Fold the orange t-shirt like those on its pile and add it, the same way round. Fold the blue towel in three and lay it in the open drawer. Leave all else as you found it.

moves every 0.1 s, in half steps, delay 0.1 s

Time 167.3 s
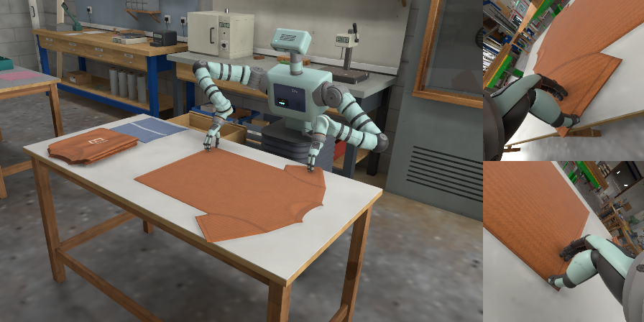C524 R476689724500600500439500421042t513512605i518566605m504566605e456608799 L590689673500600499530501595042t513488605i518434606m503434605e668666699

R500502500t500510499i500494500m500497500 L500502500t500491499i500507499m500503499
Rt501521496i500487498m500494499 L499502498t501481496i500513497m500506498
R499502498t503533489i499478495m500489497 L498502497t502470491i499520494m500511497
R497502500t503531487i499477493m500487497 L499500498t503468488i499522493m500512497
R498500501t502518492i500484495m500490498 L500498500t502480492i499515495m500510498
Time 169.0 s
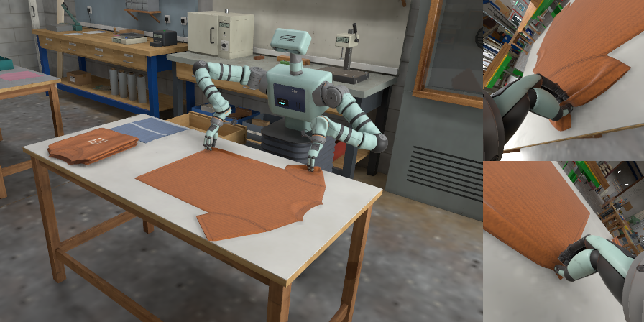C524 R475689722500600500439500421002t514534602i518548604m503549604e457609798 L589689670500600500530500595001t513466602i518452603m503451603e667666698

R496500498t504529483i500480490 L499498498t504472483i499519490
L499498498t504471482i498520490m501508496
R499500498i499479490m500490496 L499498498i499521490
Rt504529482m499490495 Lt504470482m501508496
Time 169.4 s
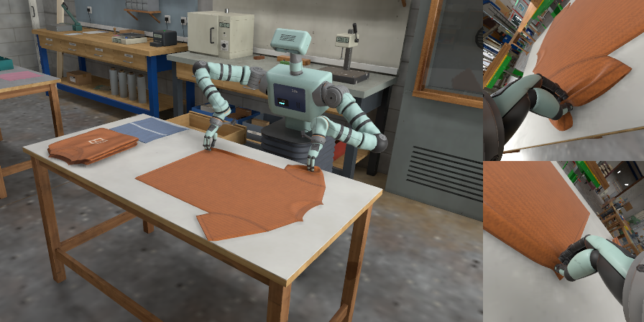C524 R474689721500600500439500421001t514535602i517548604m505548604e457609798 L588689670500600500530500595000t514465602i518452604m503454603e667666698

Rt504530482i499478489m499489495
Li499522489m501509496
Lm501509496
Ri498478489 Lt505469481
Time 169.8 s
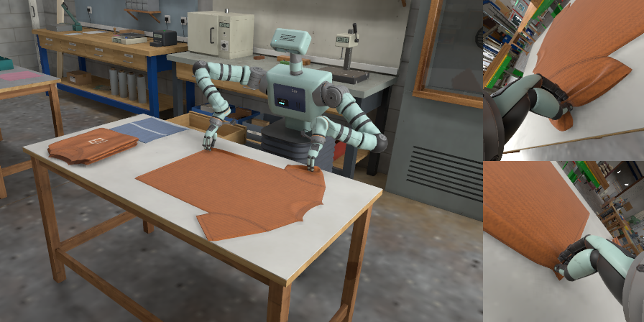C524 R474689721500600500439500421000t514534603i518547604m502548604e457609797 L588689670500600500530500595000t513465603i517452604m503454603e667666698

hold
Rt504531481
Ri498478488m502489495 Li498522488
R501498502t504532481 L500494500502502499500
R501494502502500499500 L500482500
R501488502 L500472500501504502500
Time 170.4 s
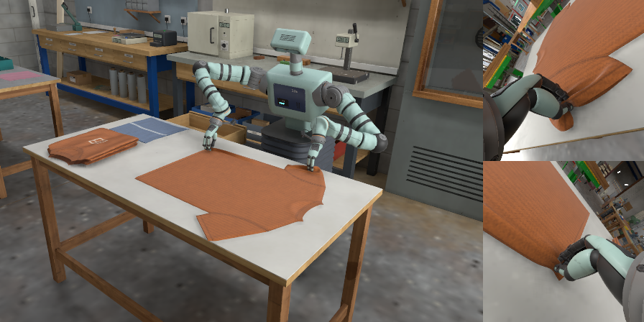C524 R474689721500600500439500421000t514534603i518547605m503547604e457609797 L588689669500600500531500595000t514465603i518453604m504454604e667666697

R500484500502500499500i498477488 L498464501501506502500
R500484500503500498500 L497460500
R498484501503500498500 L496460495500504500500
R497482500503500498500 L495460494502506499500e488480479
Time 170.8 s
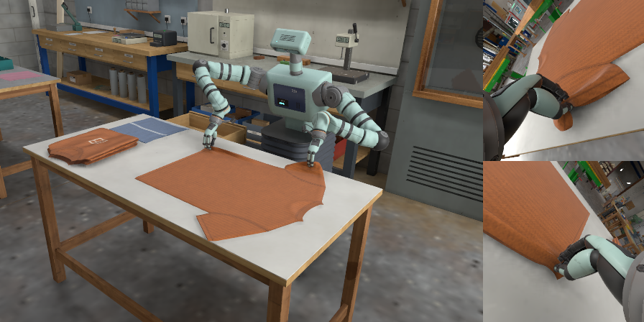C524 R474687721501600502439502421000t514534603i518547605m504547604e457607798 L588682669500600501533499594000t514465603i518453604m504454604e667661694

R498480497503502498500 L492456493502506499500
R498482497505500496500 L490454487500506500500m500509495
R496482495505500496500 L488454484502508499500
R493480495503500498500m500489494 L485454481502508499500
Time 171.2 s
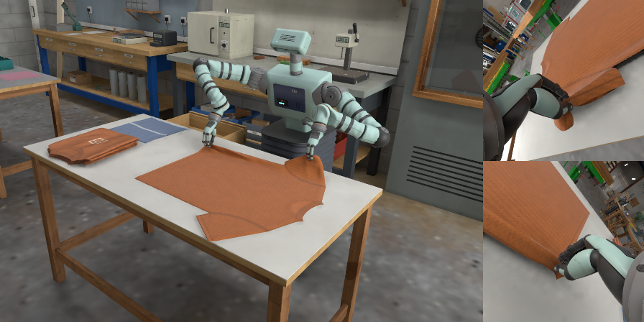C524 R473683720504600505439506421000t514534603i518547605m504547604e457605798 L586673667501600502538498593000t514465603i518453604m504454604e665655689

R493482495503500498500 L481454479501508502500
R492482493505500496500t504533480m501489494 L479456476501508502500e469484476
R491482492505500496500i498476487 L475456471502508499500e465488474
R491482489505500496500 L474458467502508499500e459488474
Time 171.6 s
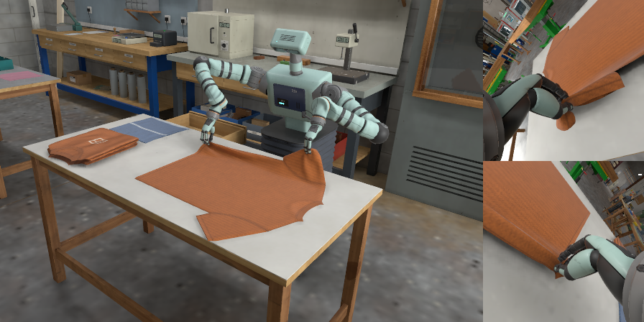C524 R472680719506599508439510421000t514534603i518547605m501546604e458603797 L582664661501600503543497590000t514465603i518453604m504455603e660649683

R490484487505500496500 L472460464500508500500e459490477
R490486487505500496500 L467464462500508500500e453494479
R490484487505500496500 L465466459500508500500e448498480
R487486487505500496500 L464472457500508500500e444502481
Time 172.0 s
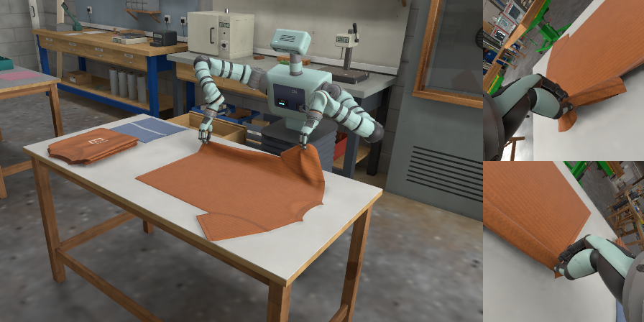C524 R470677715509599512440515422000t514534603i518548605m503546604e459601795 L576656653502600504549495587000t514465603i518453604m504455603e652646678

R486488486505500496500 L461476454500508500500e441506483
R485490484505500496500 L459480451500508500500e436506487
R485492484503500498500 L459484451500508500500e436508490
R489494489503500498500 L467490458498508501500
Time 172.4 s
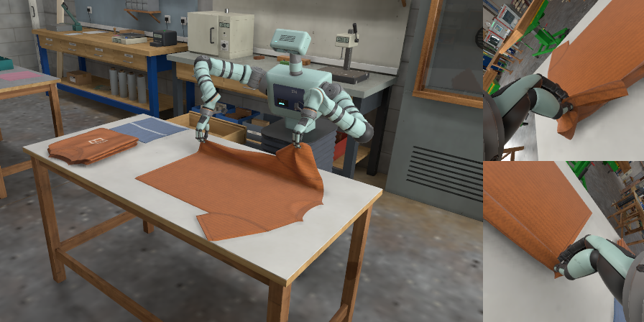C524 R467675712512598516440520422000t514534603i518548605m503546604e460601792 L567651642503600506554493584000t514465603i518453604m504455603e639645673

R496496495 L481496479
R500496500
hold
hold
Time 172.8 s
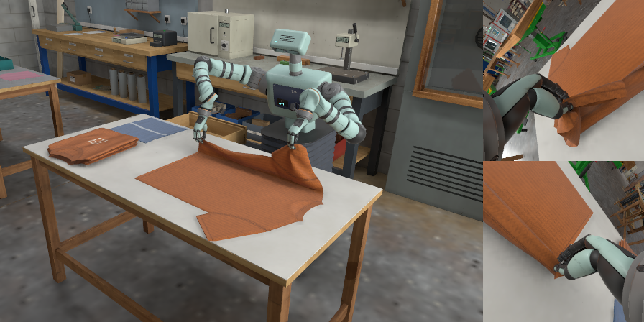C524 R465674710513597518441522423000t514534603i518548605m503546604e460601791 L562650636503600506557494582000t514465603i518453604m504455603e633646672

hold
hold
L501494502
R500498503 L502494503
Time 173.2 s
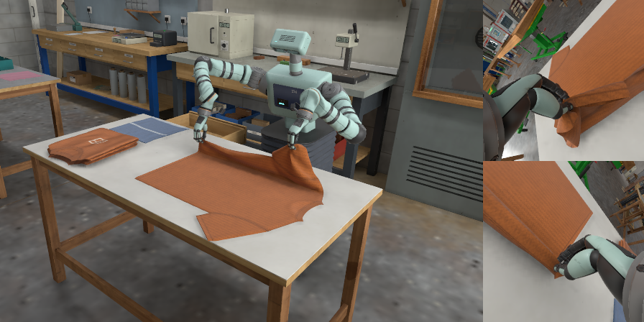C524 R465674710513598518441522423000t514534603i518548605m503546604e460601791 L562650636503600505557494582000t514465603i518453604m504455603e633646672

hold
hold
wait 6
R501494502 L500494503
Re500504497 L501492504e493502495
